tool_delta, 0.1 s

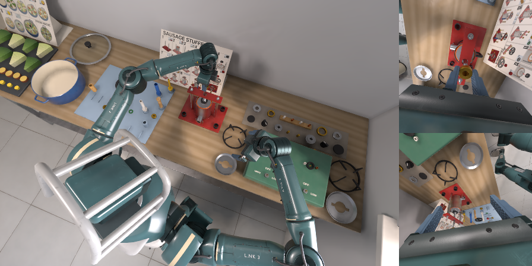R 191 755 238, -27 91 33, -62 10 -78, 110. L 43 790 543, 0 100 0, 37 0 93, 28. Base. Camera 1081, 2 93 36, 100 -2 0

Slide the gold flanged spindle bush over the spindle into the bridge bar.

R500500500 L503500510500492500472 B500500500
